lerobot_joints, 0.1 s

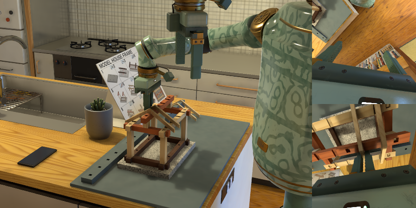R joints 47 65 -51 111 113 -117 113, 391 -359 200, -1 -1 -100, 58 81 -1, 7. L joints 136 27 -111 97 163 -107 96, 399 116 482, 0 0 -100, 0 100 0, 110. Torso joints 528. Base. Camera 662 1005 732, -20 -92 -34, -98 21 1
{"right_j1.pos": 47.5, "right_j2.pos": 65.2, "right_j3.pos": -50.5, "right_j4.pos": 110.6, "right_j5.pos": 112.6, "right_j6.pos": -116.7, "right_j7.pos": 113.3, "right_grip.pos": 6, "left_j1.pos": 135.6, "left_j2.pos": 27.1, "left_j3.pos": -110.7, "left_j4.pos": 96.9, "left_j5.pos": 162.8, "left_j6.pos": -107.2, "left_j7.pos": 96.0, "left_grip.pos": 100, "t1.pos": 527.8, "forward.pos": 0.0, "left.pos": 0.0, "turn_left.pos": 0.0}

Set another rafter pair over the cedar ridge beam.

{"right_j1.pos": 47.4, "right_j2.pos": 65.3, "right_j3.pos": -50.5, "right_j4.pos": 110.6, "right_j5.pos": 112.5, "right_j6.pos": -116.5, "right_j7.pos": 113.2, "right_grip.pos": 19, "left_j1.pos": 135.6, "left_j2.pos": 27.1, "left_j3.pos": -110.7, "left_j4.pos": 96.8, "left_j5.pos": 162.8, "left_j6.pos": -107.2, "left_j7.pos": 96.0, "left_grip.pos": 100, "t1.pos": 527.8, "forward.pos": 0.0, "left.pos": 0.1, "turn_left.pos": 0.0}
